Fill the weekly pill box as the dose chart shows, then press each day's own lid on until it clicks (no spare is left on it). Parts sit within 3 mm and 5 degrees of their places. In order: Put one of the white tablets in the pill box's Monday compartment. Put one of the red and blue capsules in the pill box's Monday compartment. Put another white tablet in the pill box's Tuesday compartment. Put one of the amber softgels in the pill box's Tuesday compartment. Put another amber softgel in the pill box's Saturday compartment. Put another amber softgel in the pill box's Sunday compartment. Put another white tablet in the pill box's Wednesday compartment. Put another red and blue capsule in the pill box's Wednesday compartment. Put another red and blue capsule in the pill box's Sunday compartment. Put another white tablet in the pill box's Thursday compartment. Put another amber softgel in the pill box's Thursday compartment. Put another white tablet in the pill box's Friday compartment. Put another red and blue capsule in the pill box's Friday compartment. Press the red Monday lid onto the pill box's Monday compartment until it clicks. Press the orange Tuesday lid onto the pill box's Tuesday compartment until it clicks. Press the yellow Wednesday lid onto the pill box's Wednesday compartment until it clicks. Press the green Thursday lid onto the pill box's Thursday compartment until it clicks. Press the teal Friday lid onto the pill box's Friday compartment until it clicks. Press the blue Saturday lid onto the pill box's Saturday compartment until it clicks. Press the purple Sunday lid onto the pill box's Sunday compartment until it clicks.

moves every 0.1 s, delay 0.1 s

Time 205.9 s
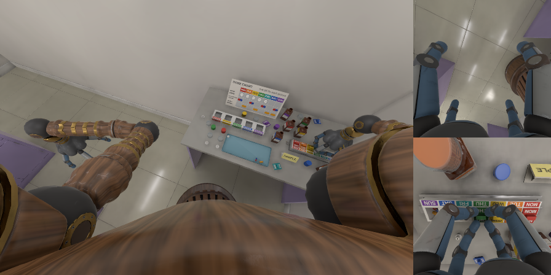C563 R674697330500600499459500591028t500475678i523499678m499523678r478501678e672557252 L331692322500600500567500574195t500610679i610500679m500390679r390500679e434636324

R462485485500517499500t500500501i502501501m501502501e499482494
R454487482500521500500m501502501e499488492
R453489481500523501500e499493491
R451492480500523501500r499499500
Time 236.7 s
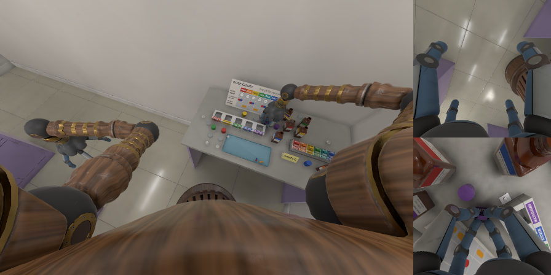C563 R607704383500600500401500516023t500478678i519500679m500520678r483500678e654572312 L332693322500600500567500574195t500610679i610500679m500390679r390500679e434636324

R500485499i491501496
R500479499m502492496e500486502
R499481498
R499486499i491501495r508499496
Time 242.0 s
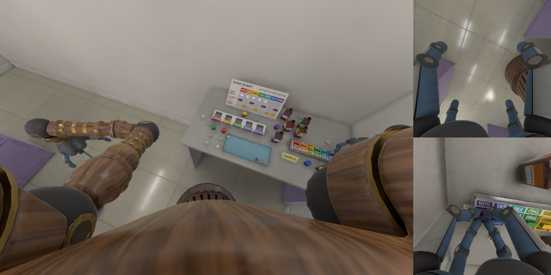C563 R706699320501600500445500584021t500479678i517499678m500519678r485501678e673566243 L332693322500600500567500574195t500610679i610500679m500390679r390500679e435636325

R499517499
R499511499
R499505499
R499499499
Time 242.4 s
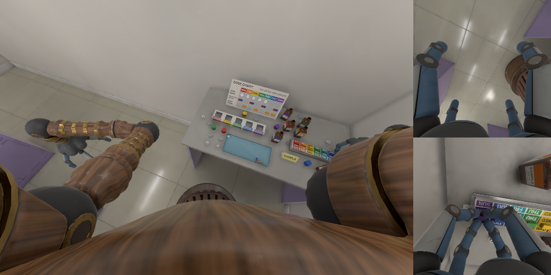C563 R706699320500600499445501583021t500479677i517499677m499519677r485501677e673566244 L332693322500600500567500574195t500610679i610500679m500390679r390500679e435636325

R499494499
R498493499
hold
hold
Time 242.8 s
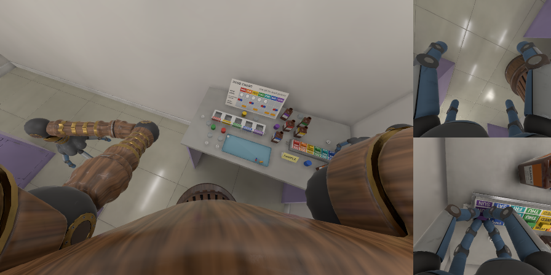C563 R704698319500600499445500584021t500479678i517499678m499519677r485501677e672565242 L331692322500600500567500574195t500610679i610500679m500390679r390500679e433636324

hold
hold
hold
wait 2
R499501499e500499504
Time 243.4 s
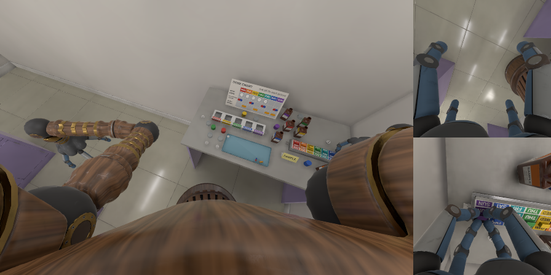C563 R704698319500600500445501584021t500479678i517499678m499519677r485501677e672564242 L331692322500600500567500574195t500610679i610500679m500390679r390500679e433636324

R499503499t500504498i493501496m501494497r506499497
Rt500501499i498500499m500498499r502500499
Rt500499500i501500500m500501500r499500500
Rt500499500i502500500r499500500
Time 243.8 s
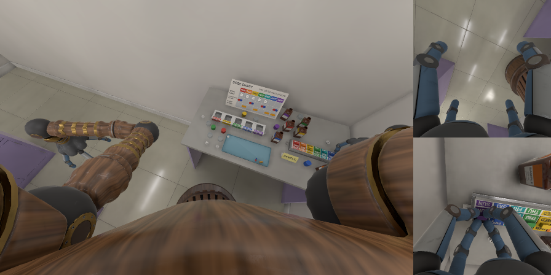C563 R704699319500600500445500584022t500478678i518499678m499520678r484501678e672565242 L331693322500600500567500574195t500610679i610500679m500390679r390500679e433636324

Rt500498500i502500500m500502500r498500500
hold
R499497499
R499489500i504501500m501501500r496500500
R497480503500501500500t500498501i506501501m501504501r493499501
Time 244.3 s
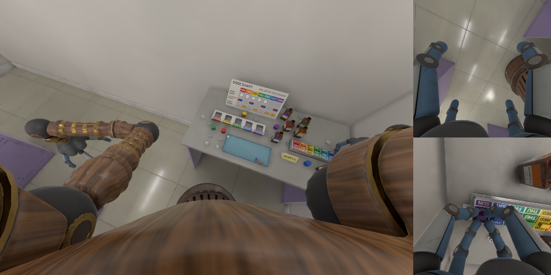C563 R704698319500600500445500584027t500476678i520499678m499522678r482501678e672565242 L331693322500600500567500574195t500610679i610500679m500390679r390500679e434636324

R488471511500504500500t500492501i512501501m501510501r487499501
R479466521500507500500t500487501i515500501m501515501r483499501e500475511
R473466529500509500500t500487500i514500500m500514500r485500500e500474520
R469470534500510500500t500492500
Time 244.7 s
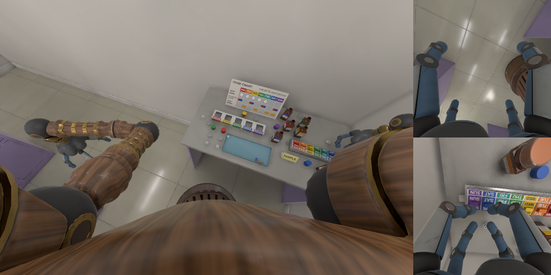C563 R698685326501600500452500587048t500466679i533500679m500533678r467500678e672555244 L331692322500600500567500574195t500610679i610500679m500390679r390500679e433636324

R469474534500511501500m500505500r495500500
R471479531500510501500
R478484523500507500500e498489521
R485489515500505500500
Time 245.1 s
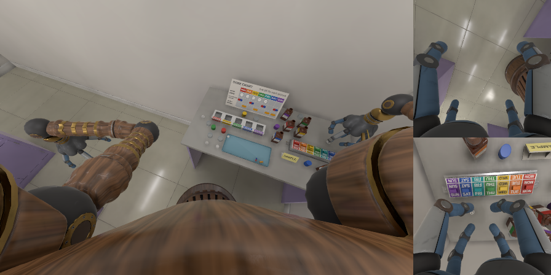C563 R685675340500600500465501594060t500460679i539500679m500540678r460500678e672548253 L331692322500600500567500574195t500610679i610500679m500390679r390500679e434636324

R492493507
R497497501
hold
hold
